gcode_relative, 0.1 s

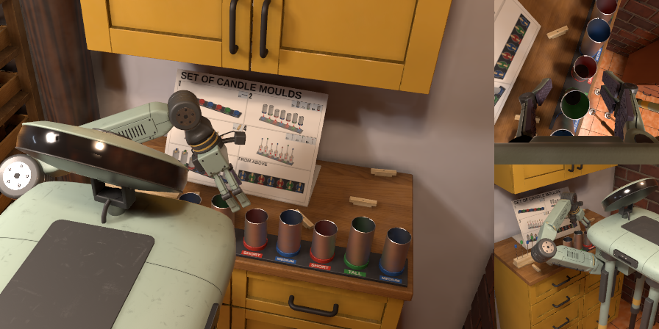R 542 -109 151, 7 -47 -88, -95 -31 10, 84. Camera -478 -339 1017, 78 16 -60, 22 -97 3

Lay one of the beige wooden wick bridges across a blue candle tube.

G91 G1 X9.1 Y-18.3 Z-1.7 A-2.0 B2.6 C1.9 S85.2
